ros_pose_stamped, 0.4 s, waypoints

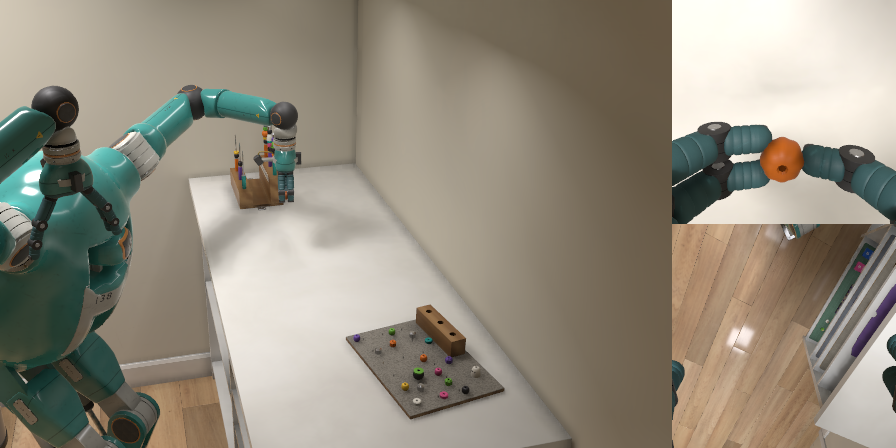R 278 -283 1167, -1 0 -100, 47 88 0, 126, tips 0 -75 146, 12 74 147, -12 74 147. L 378 492 931, 0 0 -100, -35 94 0, 15, tips 0 18 129, 12 -15 131, -12 -15 130. Base. Camera 1070 -1312 1772, -26 86 -43, 96 29 0
right_pose: {position: {x: 0.2776, y: -0.2829, z: 1.1666}, orientation: {x: -0.243, y: -0.970, z: 0.001, w: 0.003}}
right_gripper: {position: 0.1261}
right_thumb: {thumb_x: 0.0000, thumb_y: -0.0749, thumb_z: 0.1456}
right_index: {index_x: 0.0115, index_y: 0.0736, index_z: 0.1467}
right_middle: {middle_x: -0.0115, middle_y: 0.0736, middle_z: 0.1467}
left_pose: {position: {x: 0.3777, y: 0.4917, z: 0.9314}, orientation: {x: -0.178, y: 0.984, z: 0.001, w: 0.002}}
left_gripper: {position: 0.0152}
left_thumb: {thumb_x: 0.0000, thumb_y: 0.0176, thumb_z: 0.1293}
left_index: {index_x: 0.0115, index_y: -0.0149, index_z: 0.1306}
left_middle: {middle_x: -0.0115, middle_y: -0.0146, middle_z: 0.1303}
base: {forward: 0.0000, left: 0.0000, turn_left: 0.000}

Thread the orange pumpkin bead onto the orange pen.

right_pose: {position: {x: 0.2779, y: -0.2841, z: 1.1658}, orientation: {x: -0.244, y: -0.970, z: 0.002, w: 0.002}}
left_pose: {position: {x: 0.3781, y: 0.4911, z: 0.9316}, orientation: {x: -0.180, y: 0.984, z: 0.003, w: 0.000}}
left_gripper: {position: 0.0007}
left_thumb: {thumb_x: 0.0000, thumb_y: 0.0148, thumb_z: 0.1281}
left_index: {index_x: 0.0115, index_y: -0.0126, index_z: 0.1298}
left_middle: {middle_x: -0.0115, middle_y: -0.0123, middle_z: 0.1297}
base: {forward: -0.0150, left: 0.0175, turn_left: 0.000}
